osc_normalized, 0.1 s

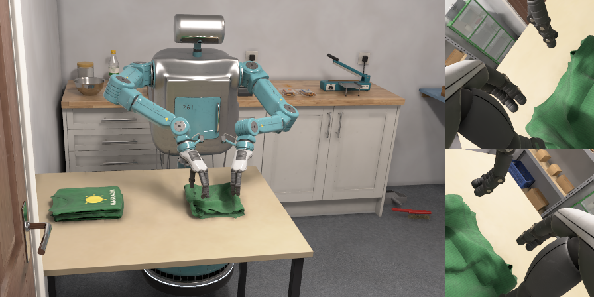R 624 -76 89, 4 1 -100, 94 33 4, 82, tips 15 1 125, 21 97 127, 4 98 125. L 628 60 86, 3 -1 -100, -94 35 -3, 49, tips 15 -15 124, 21 -79 125, 4 -79 126. Base. Camera 2236 -378 856, -91 22 -35, 21 98 5

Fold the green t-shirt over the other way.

[0.012, 0.001, -0.001, 0.008, 0.011, -0.007, -0.34, 0.001, 0.030, 0.000, -0.001, -0.015, 0.003, 0.000, -0.029, 0.000, 0.019, -0.005, -0.005, 0.012, 0.020, 0.012, 0.09, 0.000, 0.044, 0.006, 0.000, -0.006, 0.006, 0.000, 0.012, 0.006, 0.000, 0.000, 0.000]
